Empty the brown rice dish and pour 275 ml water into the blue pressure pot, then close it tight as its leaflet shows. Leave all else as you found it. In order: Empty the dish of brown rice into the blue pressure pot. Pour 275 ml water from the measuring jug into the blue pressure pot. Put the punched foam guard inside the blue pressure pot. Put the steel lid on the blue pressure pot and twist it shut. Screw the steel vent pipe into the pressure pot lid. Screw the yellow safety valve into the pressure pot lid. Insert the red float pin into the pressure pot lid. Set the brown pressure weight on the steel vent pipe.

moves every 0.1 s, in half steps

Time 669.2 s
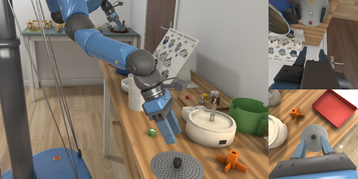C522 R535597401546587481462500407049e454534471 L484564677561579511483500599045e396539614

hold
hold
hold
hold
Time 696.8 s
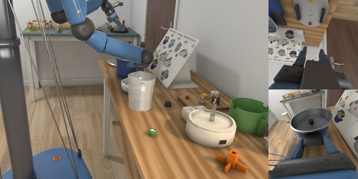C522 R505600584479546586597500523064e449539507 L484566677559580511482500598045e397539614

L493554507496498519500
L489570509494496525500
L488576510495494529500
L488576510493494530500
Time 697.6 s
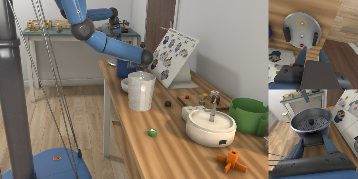C522 R505600584480546587597500523064e449540507 L480596682524597506476500597045e408533623

L496520500498498508500
L497504499499500503500
hold
L499498498
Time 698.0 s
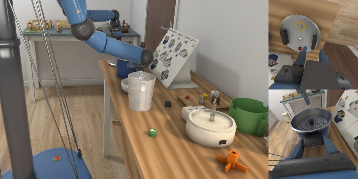C522 R505600584479546587597500523064e449539507 L479599682520598505476500597045e410532624

hold
hold
hold
hold
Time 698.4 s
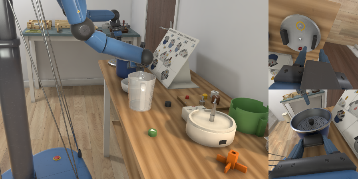C522 R505600584479546587597500523064e449539507 L480599682520598505476500597045e410532624

hold
hold
hold
hold
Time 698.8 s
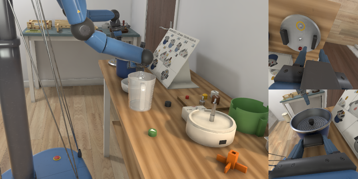C522 R505600584479546587597500523064e449539507 L480599682520598505476500597045e410532624

hold
hold
hold
L506510501
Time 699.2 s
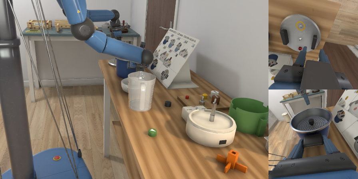C522 R505600584479546587597500523064e449539507 L480599682520598505476500597045e410532624

L511522502
L517532504
L519540507
L515542505
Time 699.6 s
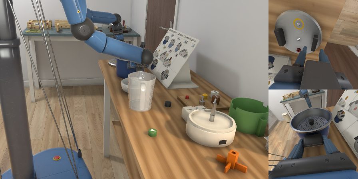C522 R505600584480546587597500523064e449540507 L483607683520598505476500597045e415529628

L508538502
L502534499
L499528498
L499516498
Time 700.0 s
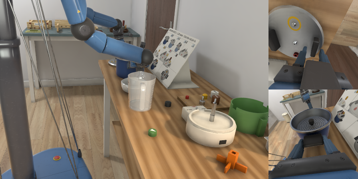C522 R505600584479546587597500523064e449539507 L485615683520598505476500597045e418525631

hold
hold
L497498499500500500460
L497498499500500500460
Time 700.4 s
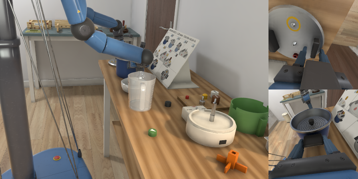C522 R505600584479545587597500523064e449539507 L485615683520598505476500597045e419525631

L497498499500500500460
hold
L500498500500500500465
hold
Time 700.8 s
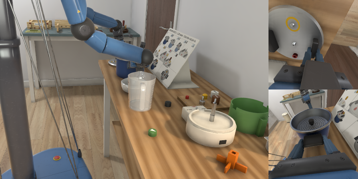C522 R505600584479545587597500523064e449539507 L484615683520598505476500597018e419525631

hold
hold
hold
hold
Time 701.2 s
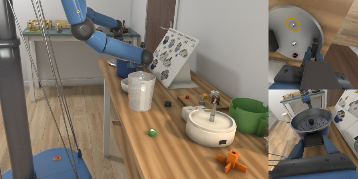C522 R505600584479545587597500523064e449539507 L484615683520598505476500597018e419525631

L500480500500502500500
L501460502500504500500
L505434504499508498500
L504414502499510498500
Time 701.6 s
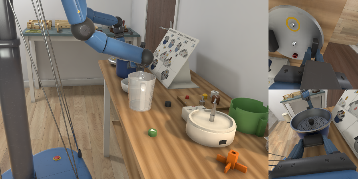C522 R505600584479545587597500523064e449540507 L485608684520598505479499598018e416527629

L503404505499510498500
L503408505497510499500
L505410504497512499500
L506412501498514501500
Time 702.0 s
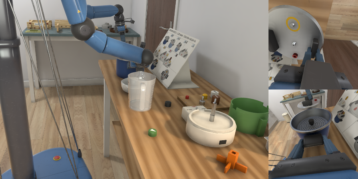C522 R505600584479545587597500523064e450539507 L486589685521598503488499599018e415528629

L509420485498520501500
L518434465499528498500
L523458447499532498500
L525480435497534499500
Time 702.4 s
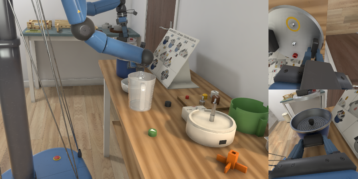C522 R505600584479545587597500523064e450539507 L490576678521598500508499600018e417528627

L524492430497534499500
L525494432498534501500
L525494432498534501500
L523494431496536500500
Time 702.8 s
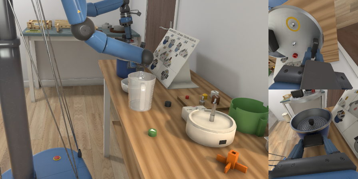C522 R505600584479545587597500523064e450539507 L496575663520598495534498594018e419529622

L523494431496536500500
L524494430498534501500
L523494431498534501500
L523494431498534501500
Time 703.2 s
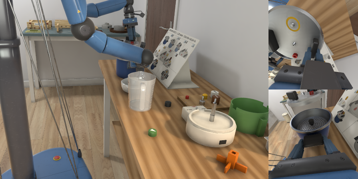C522 R505600584479545587597500523064e449539507 L501575648517598489558499581018e421529617

L524494433498534501500
L524494433497534502500
L523494431497534502500
L523494431497534502500
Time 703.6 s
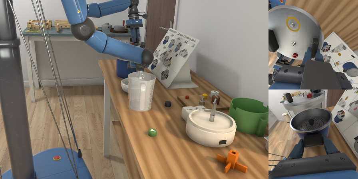C522 R505600584479545587597500523064e450539507 L507575633514598484578499563018e425528613

L523494431498536501500
L523494431498536501500
L522492434499534503500
L521496437499532503500
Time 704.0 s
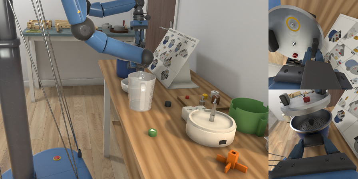C522 R505600584479545587597500523064e450539507 L513575618509598481592499539018e430526609

L517508444498528501500
L513516456498522501500
L507510477499512503500
L500498493
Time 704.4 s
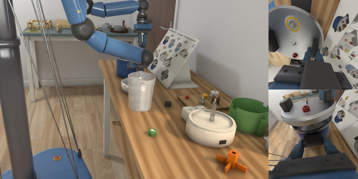C522 R505600584479545587597500523064e449539507 L516578609505598480597499523018e434523606

hold
hold
hold
hold
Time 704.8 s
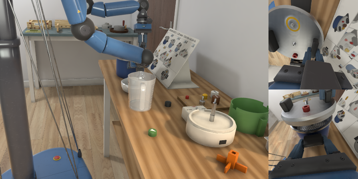C522 R505600584479545587597500523064e450539507 L516578609506598480597499523018e434523606

L497494499500500504500
hold
L496494498
L494494499
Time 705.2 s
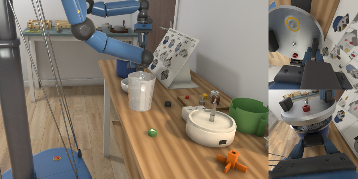C522 R505600584479545587597500523064e449539507 L516578609505598480597500523018e435523606

hold
hold
hold
hold
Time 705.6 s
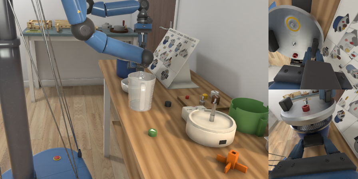C522 R505600584479545587597500523064e450539507 L516578609505598480597500523018e434523606

hold
hold
hold
hold
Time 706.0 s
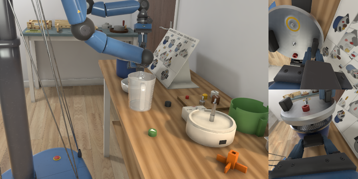C522 R505600584479545587597500523064e450539507 L516578609505598480597500523018e434523606

hold
hold
hold
hold
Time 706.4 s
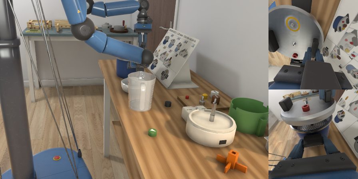C522 R505600584479545587597500523064e450539507 L516578609505598480597500523018e434523606

hold
hold
hold
hold
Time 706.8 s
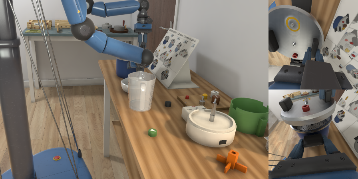C522 R505600584479545587597500523064e450539507 L516578609505598480597500523018e434523606

hold
hold
hold
hold
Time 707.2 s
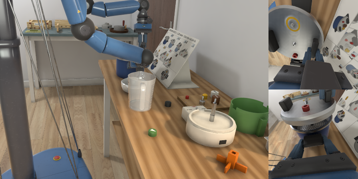C522 R505600584479545587597500523064e450539507 L516578609505598480597500523018e434523606

hold
hold
hold
hold
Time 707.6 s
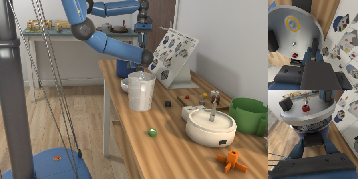C522 R505600584479545587597500523064e450539507 L516578609505598480597500523018e434523606

hold
hold
hold
hold
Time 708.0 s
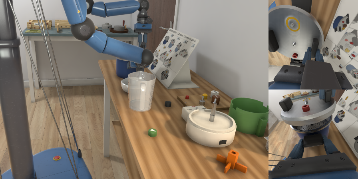C522 R505600584479545587597500523064e450539507 L516578609505598480597500523018e434523606

hold
hold
hold
hold
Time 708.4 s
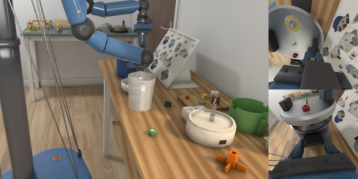C522 R505600584479545587597500523064e450539507 L516578609505598480597500523018e434523606

hold
hold
hold
hold
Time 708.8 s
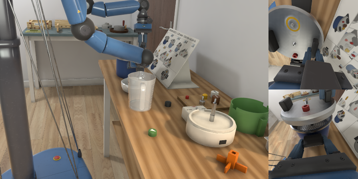C522 R505600584479545587597500523064e450539507 L516578609505598480597500523018e434523606

hold
hold
hold
hold
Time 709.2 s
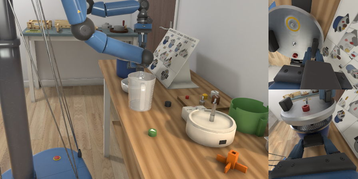C522 R505600584479545587597500523064e450539507 L516578609505598480597500523018e434523606

hold
hold
hold
hold
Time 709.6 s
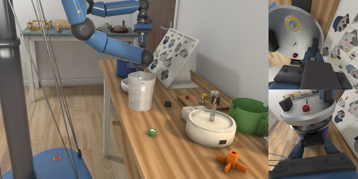C522 R505600584479545587597500523064e450539507 L516578609505598480597500523018e434523606

hold
hold
hold
hold
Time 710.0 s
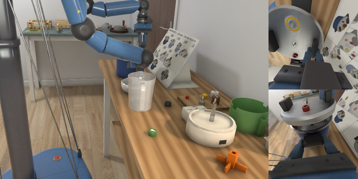C522 R505600584479545587597500523064e450539507 L516578609505598480597500523018e434523606

hold
hold
hold
hold
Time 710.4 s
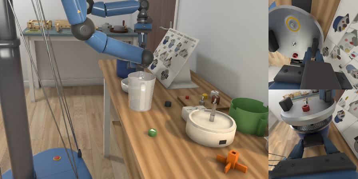C522 R505600584479545587597500523064e450539507 L516578609505598480597500523018e434523606

hold
hold
hold
hold
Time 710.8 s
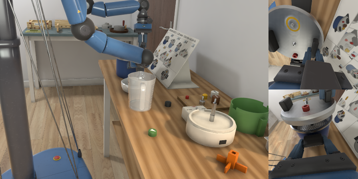C522 R505600584479545587597500523064e450539507 L516578609505598480597500523018e434523606

hold
hold
hold
hold
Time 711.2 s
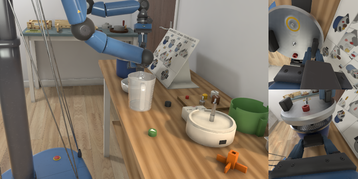C522 R505600584479545587597500523064e450539507 L516578609505598480597500523018e434523606

hold
hold
hold
hold
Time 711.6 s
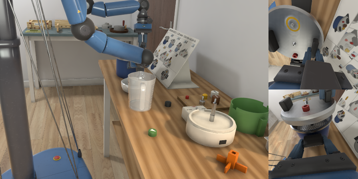C522 R505600584479545587597500523064e450539507 L516578609505598480597500523018e434523606

hold
hold
hold
hold
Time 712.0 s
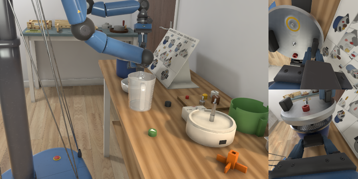C522 R505600584479545587597500523064e450539507 L516578609505598480597500523018e434523606

hold
hold
hold
hold
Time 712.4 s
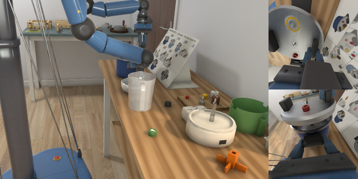C522 R505600584479545587597500523064e450539507 L516578609505598480597500523018e434523606

hold
hold
hold
hold
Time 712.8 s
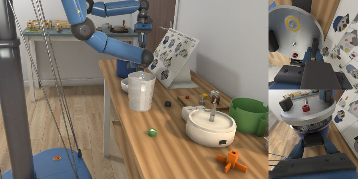C522 R505600584479545587597500523064e450539507 L516578609505598480597500523018e434523606

hold
hold
hold
hold
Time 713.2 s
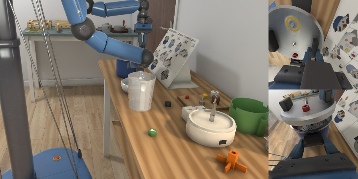C522 R505600584479545587597500523064e450539507 L516578609505598480597500523018e434523606

hold
hold
hold
hold
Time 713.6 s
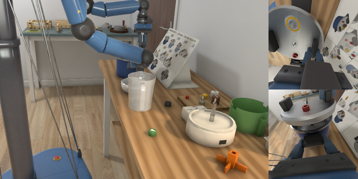C522 R505600584479545587597500523064e450539507 L516578609505598480597500523018e434523606

hold
hold
L497506499
L499518498
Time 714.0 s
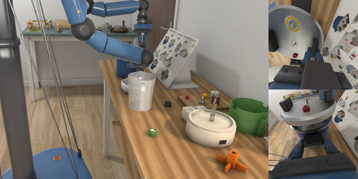C522 R505600584479545587597500523064e450539507 L516579609505598480597500523018e434523606

L500524500
L498522501
L496516500
L497512499
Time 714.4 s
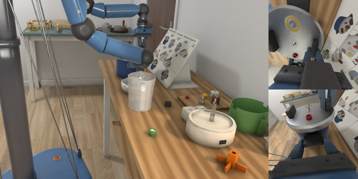C522 R505600584479545587597500523064e450539507 L516585609505598480597500523018e435523606

L497510499
L497508499
hold
L497498499
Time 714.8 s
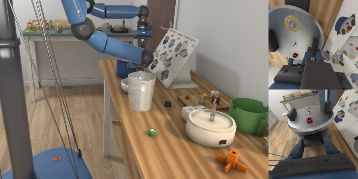C522 R505600584479545587597500523064e450539507 L516587609504598480597501523018e435522606

hold
hold
hold
hold
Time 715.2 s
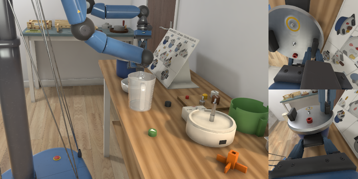C522 R505600584479545587597500523064e450539507 L516587609504598480597501523018e435522606

hold
hold
hold
hold
